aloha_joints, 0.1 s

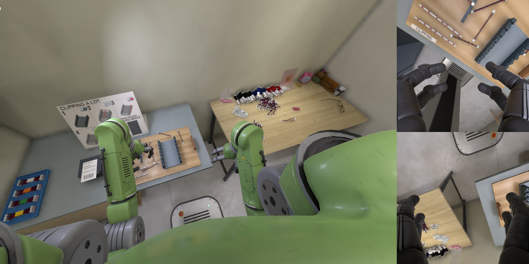R joints 4 -67 73 116 112 156 35, 282 -218 226, 10 -3 -99, 29 96 0, 126, tips 18 -80 143, 18 79 144, -18 79 144, -18 -79 144. L joints -1 -47 87 77 108 162 -123, 381 189 212, -1 0 -100, 61 -79 0, 64, tips 18 46 146, 18 -34 136, -18 -34 136, -18 34 136. Torso joints 790. Base. Camera 98 -18 823, 51 -14 -85, -25 -97 0
[-0.025, -0.813, 1.522, 1.335, 1.883, 2.824, -2.151, 0.51, 0.018, 0.046, 0.146, 0.018, -0.034, 0.136, -0.018, -0.034, 0.136, -0.018, 0.034, 0.136, 0.077, -1.173, 1.276, 2.018, 1.949, 2.724, 0.604, 1.00, 0.018, -0.080, 0.143, 0.018, 0.079, 0.144, -0.018, 0.079, 0.144, -0.018, -0.079, 0.144, 0.790, 0.000, 0.000, 0.000]

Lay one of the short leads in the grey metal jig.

[0.050, -0.687, 1.463, 1.277, 1.882, 2.829, -2.072, 0.37, 0.018, 0.037, 0.137, 0.018, -0.023, 0.131, -0.018, -0.023, 0.131, -0.018, 0.023, 0.131, 0.075, -1.175, 1.280, 2.014, 1.946, 2.726, 0.604, 1.00, 0.018, -0.079, 0.144, 0.018, 0.078, 0.145, -0.018, 0.078, 0.145, -0.018, -0.078, 0.145, 0.790, 0.000, 0.000, 0.000]
